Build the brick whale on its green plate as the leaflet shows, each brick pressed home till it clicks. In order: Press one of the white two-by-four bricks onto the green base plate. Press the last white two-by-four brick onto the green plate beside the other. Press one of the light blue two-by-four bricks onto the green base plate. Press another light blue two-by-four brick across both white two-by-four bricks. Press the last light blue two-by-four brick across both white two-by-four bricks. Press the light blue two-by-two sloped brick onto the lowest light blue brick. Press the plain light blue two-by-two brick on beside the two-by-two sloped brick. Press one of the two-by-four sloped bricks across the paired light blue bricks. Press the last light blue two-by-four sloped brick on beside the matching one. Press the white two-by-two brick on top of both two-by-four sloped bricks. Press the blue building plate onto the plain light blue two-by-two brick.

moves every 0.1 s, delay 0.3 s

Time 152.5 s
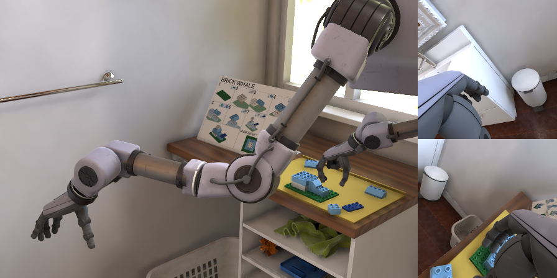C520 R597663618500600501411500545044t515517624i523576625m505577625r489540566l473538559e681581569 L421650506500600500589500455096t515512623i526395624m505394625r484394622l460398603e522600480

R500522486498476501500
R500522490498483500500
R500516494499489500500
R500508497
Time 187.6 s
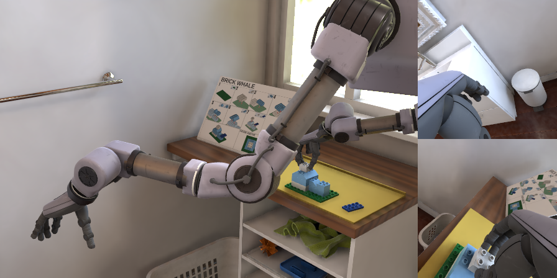C520 R582664654496600499436498577026t515527624i522567625m505568625r488542556l472540551e669595598 L421650506500600500589500455096t515512623i526395624m505394625r484394622l460398603e522600480

R504511498
R504511497
hold
hold
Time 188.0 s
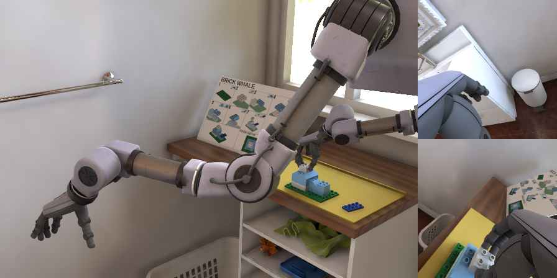C520 R582665654495600500436497577025t515527624i522567625m505567624r488542556l472540551e669595597 L421650506500600500589500455096t515512623i526395624m505394625r484394622l460398603e522600480

R504510498t503529490i499485496m500487495r500501500l500501500
R502506499t501514496i499493498m500493498
R500501500t500499500i500499500m500499500r500499500l500499500
R500501500i500501500m500501500r500499500l500499500
R500501500
Rt500501500i500501500m500501500
Rt500499500i500501500m500501500
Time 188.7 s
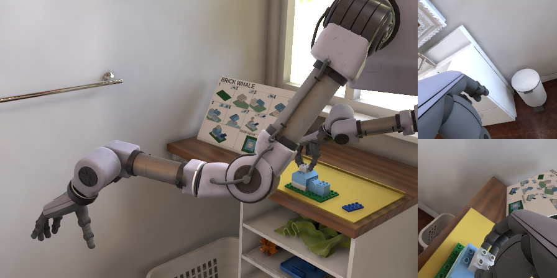C520 R582665654496600499436498577028t514525624i522568625m505568625r488542556l472540551e669596598 L421650506500600500589500455096t515512623i526395624m505394625r484394622l460398603e522600480

Rt500495500i501505500m500505500r500500501l500500501
R500499500t501493500i501506500m500507500r500499505l500499504
R499492500500500498500t501495500m500505500r500499507l500499506
R499486500501500496500i500501500m500501500r500498506l500498505
R499483500r500500505l500499504
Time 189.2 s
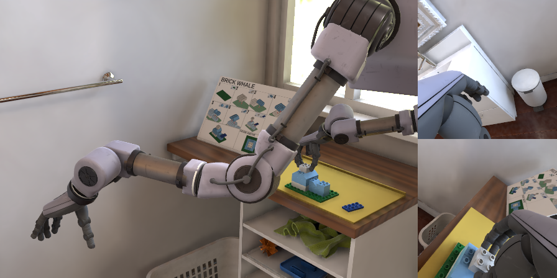C520 R582665654496600499436498577038t515521624i523573625m505573625r488541558l473539552e668596597 L421650506500600500589500455096t515512623i526395624m505394625r484394622l460398603e522600480

R500485500500500498500r500500503l500500503
R501491500l500500502
Rr500500501
hold
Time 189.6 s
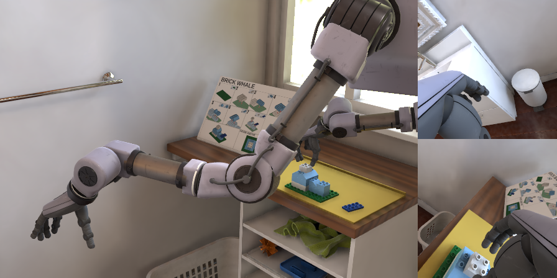C520 R582659654500600500436500577041t515518624i523574625m505575625r489540565l473537558e669595599 L421650506500600500589500455096t515512623i526395624m505394625r484394622l460398603e522600480

R500500500
Ri500501500m500500501
Rt500497501i501505501m500496499
Rt499488502i501515502m500481487
Rt500479501i502523501m500473471
Rt500475499i502523499m500475456
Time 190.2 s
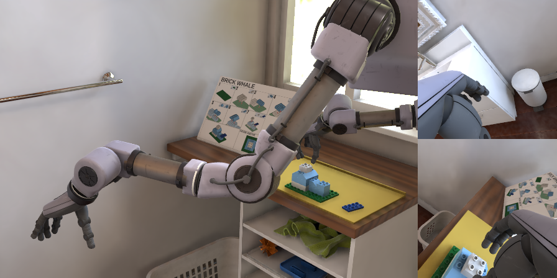C520 R582658654500600500436500577042t515518624i523575625m505575625r489540566l473537559e670595600 L421650506500600500589500455096t515512623i526395624m505394625r484394622l460398603e522600480

Rt501481497i502515497m500487467
Rt500489498m500498482
Rm500500492
hold
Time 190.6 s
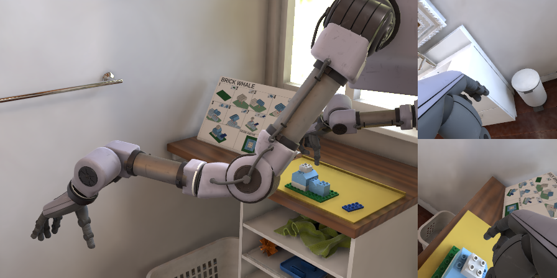C520 R582658654500600500436500577063t515495625i525601626m505544587r489540566l473537559e670595600 L421650506500600500589500455096t515512623i526395624m505394625r484394622l460398603e522600480

Rt500502501i500501500
R502500498500501500500t500505502i500498500
R504500495t500508501i499494499
R508500490500502500500t500510501i499491500
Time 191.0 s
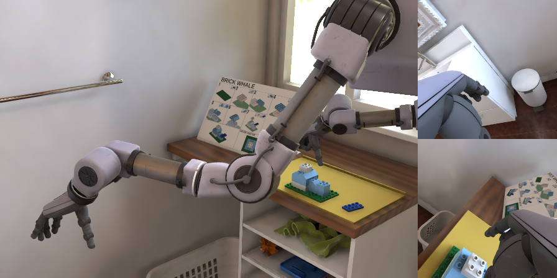C520 R582658654500600500436500577069t515488623i525600626m505544575r489540566l473537559e670595600 L421650506500600500589500455096t515512623i526395624m505394625r484394622l460398603e522600480

R512500485500504500500t500510500i499491497
R515500481500505500500t500510496i499490493
R518501479500506500500t500511491i499490489
R519500478500506500500t500511487i499490487
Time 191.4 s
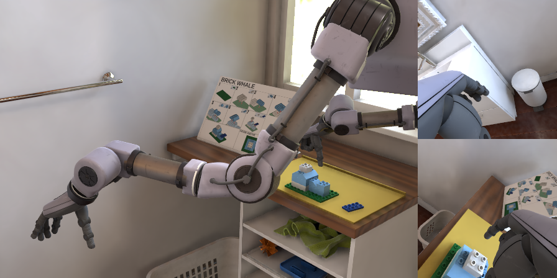C520 R584658651500600500438500579056t515498625i525593626m505544574r489540566l473537559e672593595 L421650506500600500589500455096t515512623i526395624m505394625r484394622l460398603e522600480

R519500477500506500500t500510487i499491490
R519500477500506500500t500509492i500497495
R519501478500506500500t500504496i500497498
R518501478500505500500t500501500i500499500
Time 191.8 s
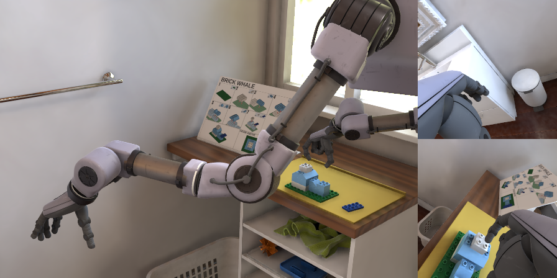C520 R592658642500600500445500584034t515512614i524578613m505544574r489540566l473537559e676589583 L421650506500600500589500455096t515512623i526395624m505394625r484394622l460398603e522600480

R518501478500505500500t500502499i499495499m500500499r500500499
R518506478500506500500t500501500i500499500m500500501r500500501
R519513478500506500500m500500501
R519524477499506500500m500500501r500500501
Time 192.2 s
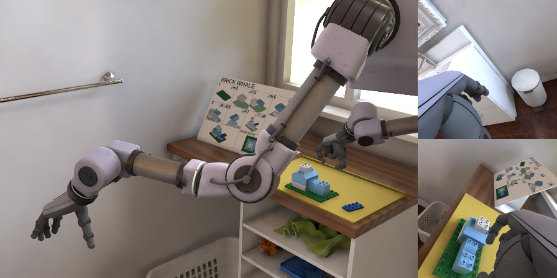C520 R600658633500600501453500588026t515518609i523574609m505544574r489540566l473537559e679584570 L421650506500600500589500455096t515512623i526395624m505394625r484394622l460398603e522600480

R519534478499506500500
R516537481500505501500m500500499
R514536484500504501500
R510527488500503500500
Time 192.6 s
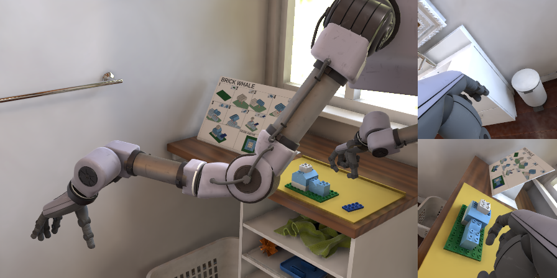C520 R609665624500600500461500592025t515519608i523573609m505544575r489540566l473537559e678580560 L421650506500600500589500455096t515512623i526395624m505394625r484394622l460398603e522600480

R505516493
R502508497
hold
hold
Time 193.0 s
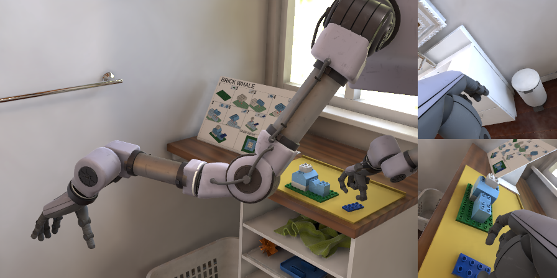C520 R614678618500600501466500594025t515519608i523573609m505544574r489540566l473537559e677582559 L421650506500600500589500455096t515512623i526395624m505394625r484394622l460398603e522600480

hold
R500505500
R500511500
R500514500
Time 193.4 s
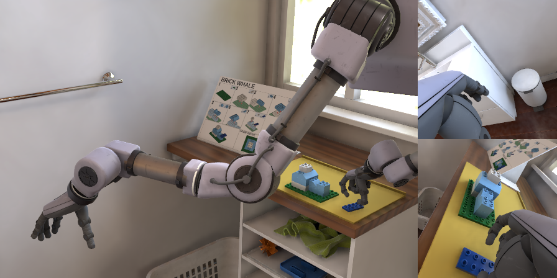C520 R615680617500600500466500594025t515519608i523573609m505544574r489540566l473537559e677582559 L421650506500600500589500455096t515512623i526395624m505394625r484394622l460398603e522600480

R500513500t500503500i500499500
R500510500t500506500i500495500
R500506500
R500503500i500495500
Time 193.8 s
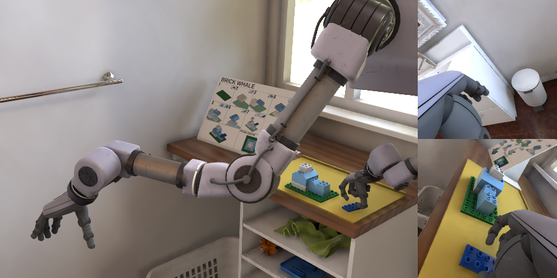C520 R615684617500600500466500594025t515519608i523573609m505544574r489540566l473537559e675584561 L421650506500600500589500455096t515512623i526395624m505394625r484394622l460398603e522600480

Ri500495500
Rt500496500i500495500
Rt500498500i500499500
R500500500t500502499i500498499m500500498r500500498l500500499
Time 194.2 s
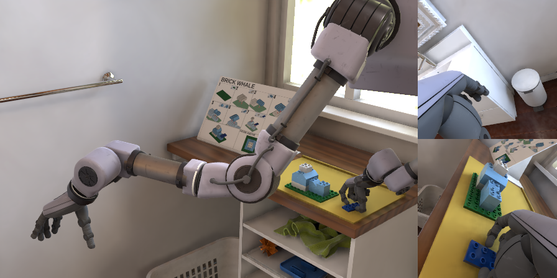C520 R615687617500600500466500594017t516524609i523568609m505544574r489540566l473537559e675585562 L421650506500600500589500455096t515512623i526395624m505394625r484394622l460398603e522600480

Rm500500497r500500497l500500497
R500497500t501505499i500496499m500500497r500500497
R500494501i500496499m500500497r500500497
R499489502i500496499m500500497r500500497l500500498
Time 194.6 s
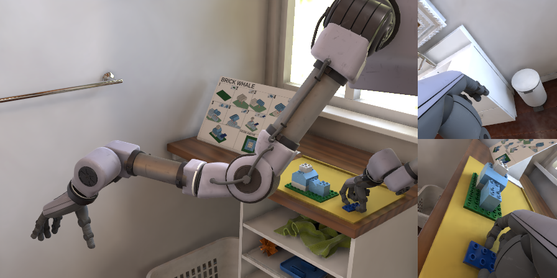C520 R615687617500600500466500594016t515523608i523566609m505544573r489540565l473537559e675585562 L421650506500600500589500455096t515512623i526395624m505394625r484394622l460398603e522600480

R496482504500499500500t500504499i500495498m500500497r500500497l500500498
R487472513500496500500m500500497r500500497l500500498
R478465524500492500500m500500497r500501497l500501498
R469471534500489500500m500500497
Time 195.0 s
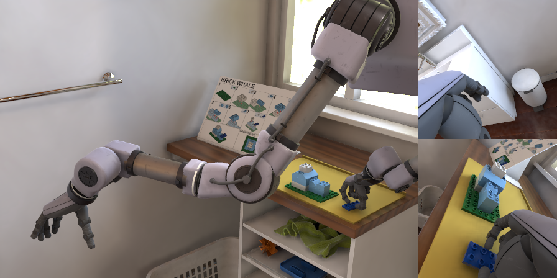C520 R614683618500600500466500594015t516524608i523565609m505544569r489540561l473537556e676583561 L421650506500600500589500455096t515512623i526395624m505394625r484394622l460398603e522600480

R466483536500489500500
R473494529500491500500t501504498m500501499r500501499l500501499
R483500518501494500500
R493502508
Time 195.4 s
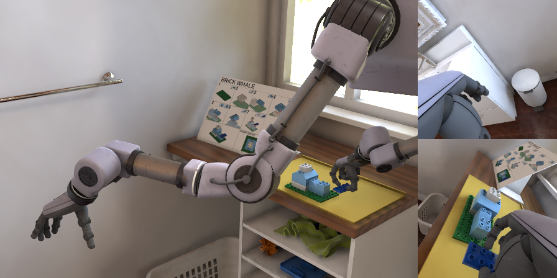C520 R604671628500600500455500589014t515525609i522565609m505544565r488541558l473538553e675587569 L421650506500600500589500455096t515512623i526395624m505394625r484394622l460398603e522600480

R498501502
hold
hold
R501501501496500504500
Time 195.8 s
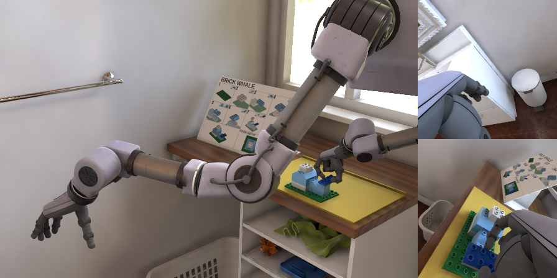C520 R597670635500600500448500586014t516525608i522565609m505545565r488542557l473539553e673591574 L421650506500600500589500455096t515512623i526395624m505394625r484394622l460398603e522600480

R501502502492499508500
R502504503494499507500
R501506501
R499506500
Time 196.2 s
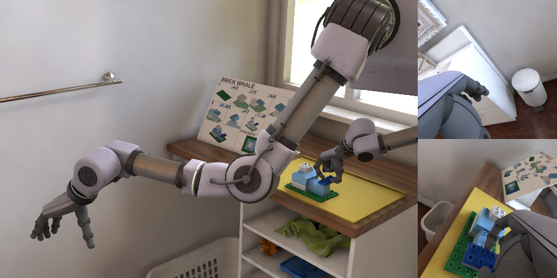C520 R597671635494600495448502585014t516525608i522565609m505545565r488542557l472539553e676589578 L421650506500600500589500455096t515512623i526395624m505394625r484394622l460398603e522600480

R499505502
R500504503
hold
R500502501499500499500
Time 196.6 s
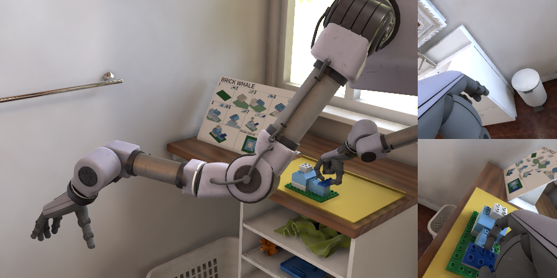C520 R597673636492599493447502585014t516525608i522565609m505545565r488542557l473539553e676589580 L421650506500600500589500455096t515512623i526395624m505394625r484394622l460398603e522600480

R500502501498500499500
R500501500498500499500
hold
hold
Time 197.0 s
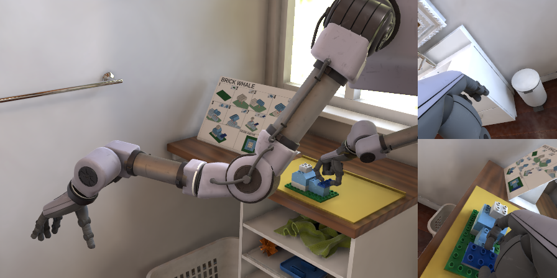C520 R597674636492599491447504585014t516525608i522564609m505545565r488542557l473539553e676590581 L421650506500600500589500455096t515512623i526395624m505394625r484394622l460398603e522600480

R500503500500500499500
R501505500499500498500
R501504500497500498500
R501503500496500498500
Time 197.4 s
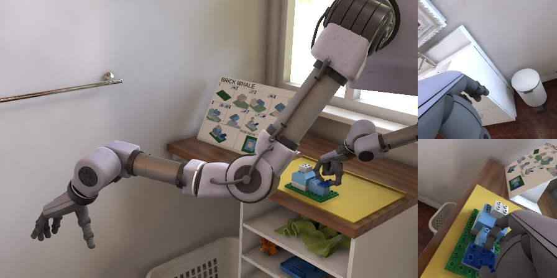C520 R597674636493599490447505585014t516525608i522564609m505545565r488542557l473539553e675590581 L421650506500600500589500455096t515512623i526395624m505394625r484394622l460398603e522600480

hold
hold
R501501500
R500500500t500503499i500497500
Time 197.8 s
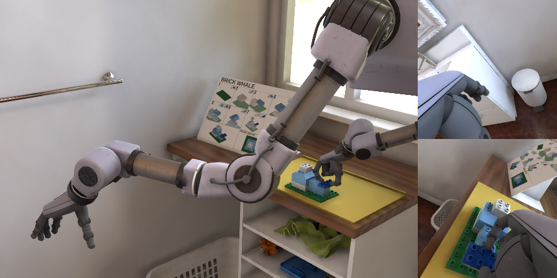C520 R597675636496599487447509585015t516525608i522564608m505545565r488542557l472539553e675591583 L421650506500600500589500455096t515512623i526395624m505394625r484394622l460398603e522600480

R500499500t500501500i500499500
Rt500499500i500500499
R500499499500500499500i500501500
R501499499t500498500i500501500
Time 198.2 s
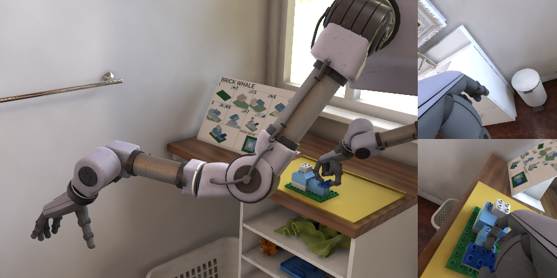C520 R597675636496599487448509585015t515525609i522564609m505545565r488542557l473539553e675591583 L421650506500600500589500455096t515512623i526395624m505394625r484394622l460398603e522600480

R501499499i500502500
R501499499t500497500i500505500m500500501r500500501l500500501
R501499499t500494500i501508500m500499504r500499503l500499503
R501498499t500496500m500500506r500499505l500499504
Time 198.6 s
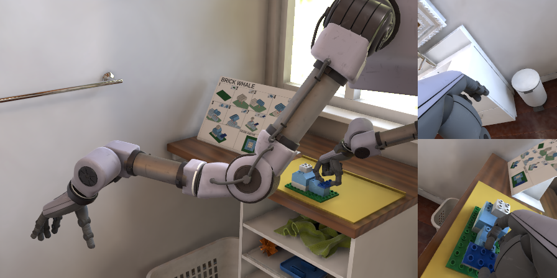C520 R597674636497599487448509585017t515523609i523566609m505545565r488542557l473539553e675590582 L421650506500600500589500455096t515512623i526395624m505394625r484394622l460398603e522600480

R501492500i500504501m500499507r500499505l500499504
R500487500r500499505l500499504
R500485499t500497500i500504501m500500503
R501486498t500493505i500507505m500500502
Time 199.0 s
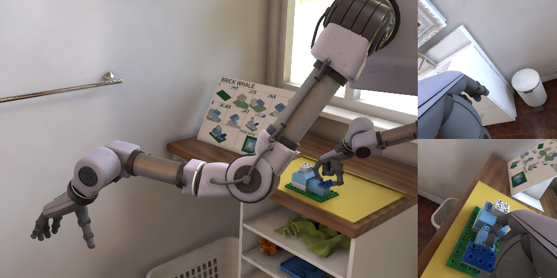C520 R598673636497599487448509585025t515518609i523573609m505544571r489541562l473538556e676590583 L421650506500600500589500455096t515512623i526395624m505394625r484394622l460398603e522600480

R503491495502500500500t500490510i501509509r500500501
R505496492504500499500t500489513i501511513r500500501
R506499488505500498500t500492510i500505510
R507500487506500498500
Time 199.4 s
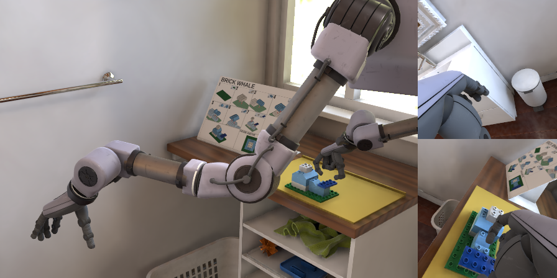C520 R598667635497599488448509585035t515512614i524581615m505543574r489540565l473537559e679587582 L421650506500600500589500455096t515512623i526395624m505394625r484394622l460398603e522600480

R508502488506500498500t500499502i500502502
R507502490505500499500
R504502493503501499500
R502502496502500500500t500499500
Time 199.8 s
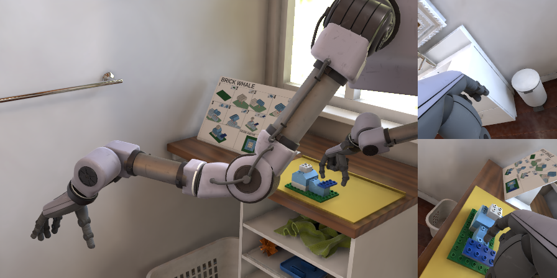C520 R602667630499600497448503585046t515504624i524587625m505543574r489540566l473537559e678586572 L421650506500600500589500455096t515512623i526395624m505394625r484394622l460398603e522600480

R501503499501500500500
R501505499
R501506499
R502507499
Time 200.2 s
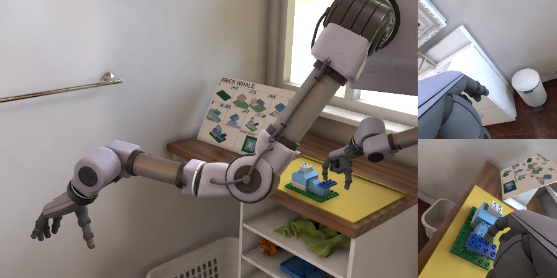C520 R603668628500600500448500586048t515504624i524589625m505543574r489540566l473537559e678585568 L421650506500600500589500455096t515512623i526395624m505394625r484394622l460398603e522600480

R503508499
R504509498i500500501
R504509498
Ri500500501
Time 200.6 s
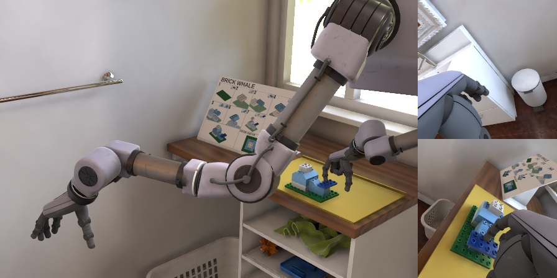C520 R603669628499600501448498585048t515504624i524589625m505543574r489540566l473537559e677585568 L421650506500600500589500455096t515512623i526395624m505394625r484394622l460398603e522600480

hold
R503509499
R503508499
R501502500
